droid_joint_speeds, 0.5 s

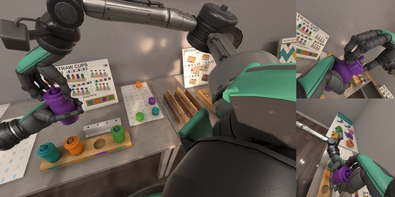R joints 106 52 -86 120 91 -64 28, 410 -48 397, -1 4 -100, 71 71 2, 51, tips 15 14 125, 21 79 125, 5 82 126, -12 77 122, -28 76 109. L joints 41 33 -50 99 125 -45 18, 397 -80 335, -61 -79 -6, -79 61 2, 12, tips 15 -27 122, 21 -59 124, 5 -48 122, -12 -55 120, -28 -69 108. Torso joints 389. Base. Head -44 42. Camera 66 -58 613, 52 -52 -68, -70 -72 1

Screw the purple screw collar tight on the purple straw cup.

[0.18, -0.32, -0.11, 0.07, -0.47, -0.63, 1.56, 0.43, -0.002, -0.015, 0.000, 0.000, 0.007, 0.000, 0.000, 0.012, 0.001, -0.001, 0.006, 0.001, 0.000, 0.003, 0.000, -0.06, 0.17, -0.10, 0.30, -0.29, 0.56, 0.29, 1.00, 0.000, 0.000, 0.000, 0.000, 0.000, 0.000, 0.000, 0.000, 0.000, 0.000, 0.000, 0.000, 0.000, 0.000, 0.000, 0.000, 0.000, 0.000, 0.000, 0.00, 0.00]
